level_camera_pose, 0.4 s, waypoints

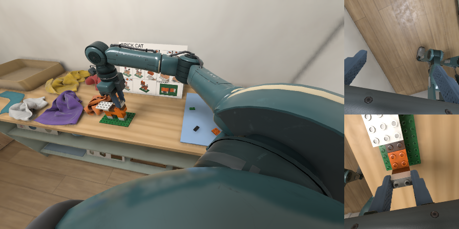R -238 341 406, 1 100 0, 19 0 98, 31. L -550 237 -185, 0 100 0, 72 0 69, 110. Base. Head -44 46. Camera 462, 0 72 69, 100 0 0
R440585351501600500519500598031 L362559204500600500572500569110 B500500500 E500500

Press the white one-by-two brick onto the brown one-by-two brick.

R440585351500600500519500598046 E501500
